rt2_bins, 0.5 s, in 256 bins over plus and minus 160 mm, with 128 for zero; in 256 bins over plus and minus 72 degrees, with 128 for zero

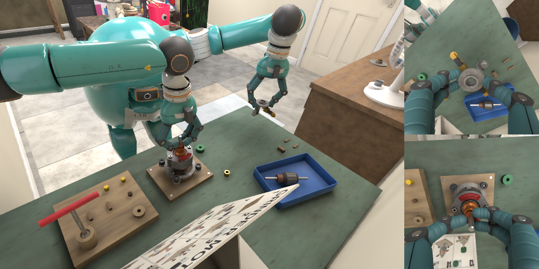R 475 -53 123, 0 5 -100, -10 99 5, 8, tips 0 -16 130, 12 9 131, -12 10 131. L 461 248 158, 0 -1 -100, 57 82 -1, 35, tips 0 26 145, 12 -25 146, -12 -27 146. Base. Camera 854 -263 526, -62 45 -65, 54 84 7

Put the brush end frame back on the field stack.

0 128 128 122 128 128 128 234 128 124 129 128 132 129 128 132 130 128 128 128 128 128 128 214 128 128 128 128 128 128 128 128 128 128 128 128
